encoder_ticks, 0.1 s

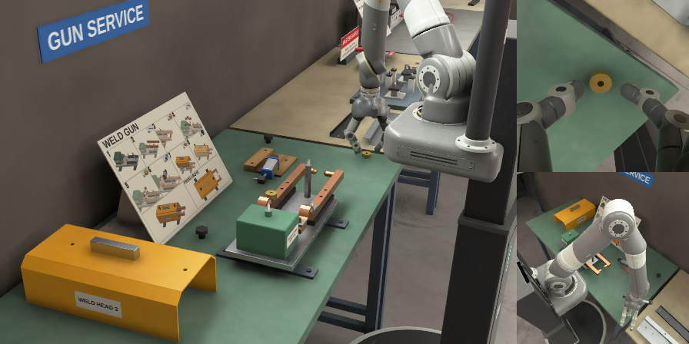R joints 28 35 -15 131 18 20 77, 341 -262 39, -3 -2 -100, -81 -59 4, 43, tips 0 -34 176, 30 125 157, 0 32 178, -30 125 157. Torso joints 860. Base. Camera -301 1595 851, 45 -79 -42, -87 -49 0
2361,2445,1877,3540,2253,2273,2924,43,0,-34,176,30,125,157,0,32,178,-30,125,157,860,0,0,2048

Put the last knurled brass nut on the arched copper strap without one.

2363,2450,1879,3538,2256,2269,2923,43,0,-34,176,30,124,157,0,33,178,-30,125,157,860,0,0,2048
